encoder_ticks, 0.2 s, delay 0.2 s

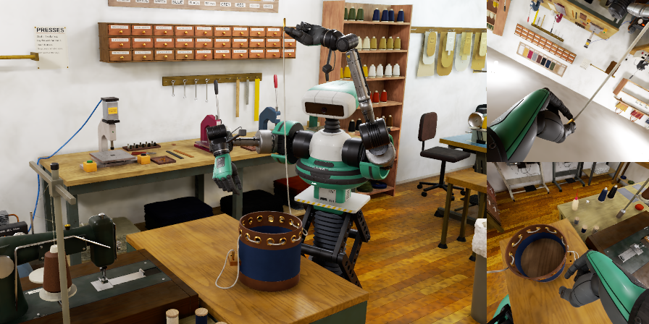R joints 95 45 -72 83 101 -84 32, 527 -135 1141, -43 29 -85, 89 31 -34, 8, tips 15 31 124, 15 63 125, 6 43 74, -10 41 66, -22 39 60. L joints 117 12 -27 65 121 -63 -123, 378 -42 1701, 49 -80 36, 80 57 19, 0, tips 15 -36 124, 16 -55 126, 6 -44 67, -10 -42 59, -22 -40 54. Torso joints 298. Base. Camera 2010 835 1708, -81 -52 -25, -54 84 2
3134,2555,1225,2991,3197,1089,2414,8,15,31,124,15,63,125,6,43,74,-10,41,66,-22,39,60,3382,2182,1741,2784,3423,1335,647,0,15,-36,124,16,-55,126,6,-44,67,-10,-42,59,-22,-40,54,298,0,0,2048

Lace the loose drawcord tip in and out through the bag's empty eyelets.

3134,2555,1225,2991,3197,1090,2414,8,15,30,124,15,63,125,6,44,74,-10,41,66,-21,39,60,3383,2182,1741,2784,3424,1335,647,0,16,-40,123,17,-51,124,6,-44,67,-10,-42,59,-21,-40,54,298,0,0,2048
